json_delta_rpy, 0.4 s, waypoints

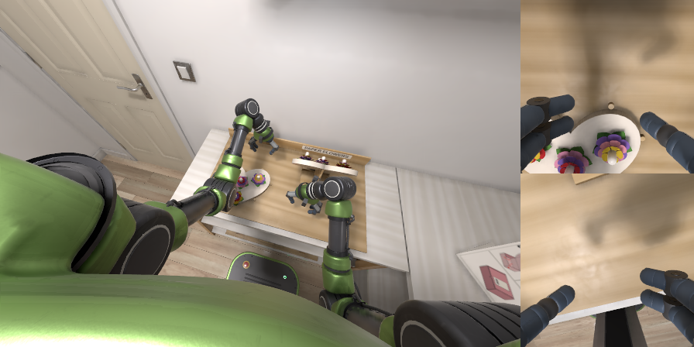R 398 -74 111, 0 0 -100, -17 -99 0, 62, tips 0 -40 139, 12 39 140, -12 39 140. L 624 154 120, 0 0 -100, -8 -100 0, 62, tips 0 40 139, 12 -39 140, -12 -39 140. Base. Camera 99 19 811, 49 14 -86, 28 -96 0

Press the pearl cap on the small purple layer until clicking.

{"right": {"position": {"x": -0.1, "y": 0.0, "z": -0.2}, "thumb": {"thumb_x": 0.0, "thumb_y": 0.8, "thumb_z": -0.3}, "index": {"index_x": 0.0, "index_y": -0.1, "index_z": 0.1}, "middle": {"middle_x": 0.0, "middle_y": -0.1, "middle_z": 0.1}}, "left": {"position": {"x": 37.3, "y": -6.8, "z": 5.5}, "rotation": {"roll": 0.1, "pitch": -0.4, "yaw": -5.0}, "thumb": {"thumb_x": 0.0, "thumb_y": 0.0, "thumb_z": 0.1}, "index": {"index_x": 0.0, "index_y": 0.1, "index_z": 0.1}, "middle": {"middle_x": 0.0, "middle_y": 0.1, "middle_z": 0.1}}, "base": {"forward": 0.1, "left": 0.1, "turn_left": 0.0}}
